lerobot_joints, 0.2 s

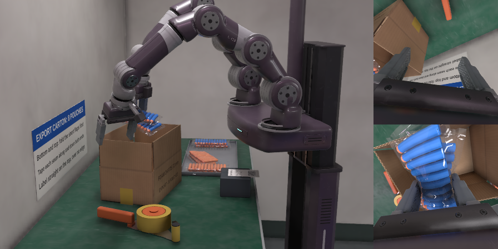R joints -10 28 1 105 -6 41 -132, 477 -134 293, 9 -6 -99, -56 -83 0, 60. L joints 0 35 12 83 -147 -44 92, 562 108 284, 18 -38 -91, 90 43 0, 94. Torso joints 760. Base. Camera 582 1532 658, -16 -96 -23, -99 17 0
{"right_j1.pos": -9.6, "right_j2.pos": 28.5, "right_j3.pos": 1.5, "right_j4.pos": 105.1, "right_j5.pos": -6.2, "right_j6.pos": 40.6, "right_j7.pos": -131.6, "right_grip.pos": 64, "left_j1.pos": 0.4, "left_j2.pos": 35.0, "left_j3.pos": 12.2, "left_j4.pos": 82.9, "left_j5.pos": -146.9, "left_j6.pos": -44.0, "left_j7.pos": 92.2, "left_grip.pos": 100, "t1.pos": 760.1, "forward.pos": 0.0, "left.pos": 0.0, "turn_left.pos": 0.0}

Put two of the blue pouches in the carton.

{"right_j1.pos": -13.4, "right_j2.pos": 31.9, "right_j3.pos": 1.2, "right_j4.pos": 101.0, "right_j5.pos": -5.9, "right_j6.pos": 40.7, "right_j7.pos": -132.6, "right_grip.pos": 64, "left_j1.pos": 0.4, "left_j2.pos": 34.9, "left_j3.pos": 12.3, "left_j4.pos": 83.0, "left_j5.pos": -146.8, "left_j6.pos": -44.0, "left_j7.pos": 92.2, "left_grip.pos": 100, "t1.pos": 760.2, "forward.pos": 0.1, "left.pos": 0.0, "turn_left.pos": 0.0}
